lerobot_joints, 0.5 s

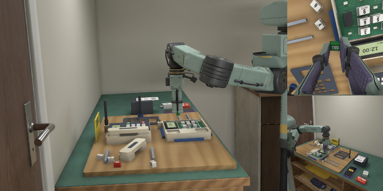R joints -47 100 74 126 72 96 112, 580 -112 94, 0 -1 -100, 23 97 -1, 19. Torso joints 596. Base. Camera 745 1412 436, -1 -98 -18, -100 2 -5
{"j1.pos": -47.4, "j2.pos": 100.4, "j3.pos": 74.2, "j4.pos": 125.9, "j5.pos": 72.3, "j6.pos": 95.9, "j7.pos": 112.3, "grip.pos": 16, "t1.pos": 596.2, "forward.pos": 0.0, "left.pos": 0.0, "turn_left.pos": 0.0}

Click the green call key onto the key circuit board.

{"j1.pos": -54.6, "j2.pos": 100.2, "j3.pos": 74.4, "j4.pos": 129.6, "j5.pos": 72.0, "j6.pos": 95.0, "j7.pos": 102.9, "grip.pos": 13, "t1.pos": 596.2, "forward.pos": 0.0, "left.pos": 0.0, "turn_left.pos": 0.0}
